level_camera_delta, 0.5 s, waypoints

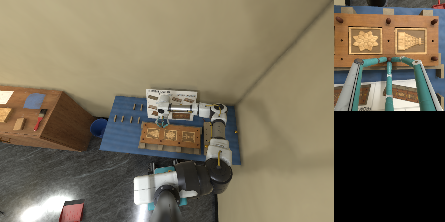R -40 1154 410, -7 95 -29, -81 11 57, 9, tips 0 -15 199, 11 7 200, -5 3 199. Base. Camera 1236, 0 90 43, 100 0 0

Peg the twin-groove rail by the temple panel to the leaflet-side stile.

R500500500499500500507t500497500i503501500m497502500 B500500500
